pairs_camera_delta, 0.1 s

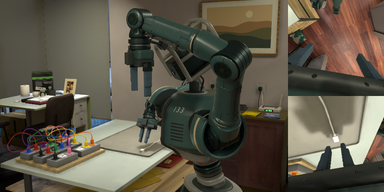R -4 245 1923, -23 93 -27, 86 7 -50, 24. L -10 -20 1060, 1 98 17, 34 16 -93, 110. Base. Camera 633, -1 -99 -17

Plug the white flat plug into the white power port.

R: position x=-1 y=+4 z=-2 rotation rx=-3.5 ry=-0.3 rz=+1.9 | L: position x=+0 y=+0 z=+0 | base forward=+0 left=+0 turn_left=+0.0
